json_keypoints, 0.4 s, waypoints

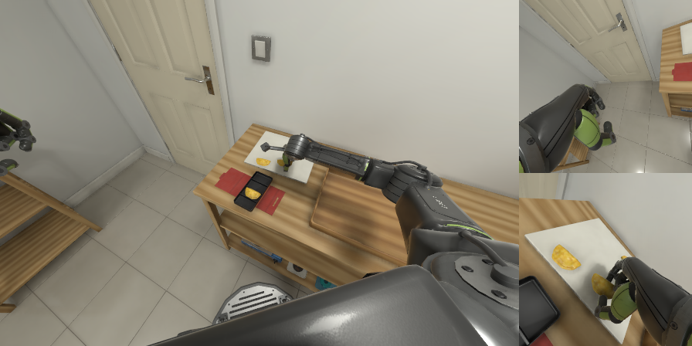R 567 -252 38, 1 0 -100, 93 -36 1, 16, tips 17 24 106, 17 67 108, 6 44 66, -10 40 59, -21 40 54. L 402 331 376, 1 1 -100, -100 0 -1, 15, tips 17 -26 107, 18 -68 108, 6 -43 74, -10 -40 66, -22 -39 60. Base. Head -14 50. Camera 97 -18 593, 62 -16 -77, -24 -97 0
{"right": {"points": [566.4, -252.9, 157.6, 550.6, -245.9, 37.5, 584.1, -258.8, 37.7], "thumb": [17.5, 24.5, 106.4], "index": [17.5, 66.9, 107.9], "middle": [6.3, 43.8, 66.4], "ring": [-9.9, 40.3, 59.3], "little": [-21.2, 39.6, 53.8]}, "left": {"points": [401.7, 330.5, 496.1, 384.9, 331.2, 376.0, 419.7, 331.1, 376.2], "thumb": [17.3, -25.7, 106.5], "index": [17.5, -67.6, 107.7], "middle": [6.3, -43.5, 74.4], "ring": [-9.8, -40.4, 65.8], "little": [-21.6, -39.0, 59.8]}, "base": [0.0, 0.0, 0.000], "head": [-0.243, 0.872]}

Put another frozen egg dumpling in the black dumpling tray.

{"right": {"points": [546.6, -210.5, 175.4, 534.4, -202.9, 55.2, 562.4, -217.6, 55.6], "thumb": [17.6, 27.0, 105.4], "index": [18.2, 62.3, 106.4], "middle": [6.3, 44.8, 64.7], "ring": [-10.0, 41.3, 57.8], "little": [-21.3, 40.8, 52.3]}, "left": {"points": [401.4, 330.3, 496.2, 384.8, 331.1, 376.1, 419.3, 331.0, 376.3], "thumb": [17.4, -25.4, 106.8], "index": [17.5, -67.7, 107.8], "middle": [6.3, -43.5, 74.5], "ring": [-10.0, -40.5, 65.6], "little": [-21.3, -39.1, 59.5]}, "base": [-0.1, -0.2, 0.000], "head": [-0.241, 0.872]}
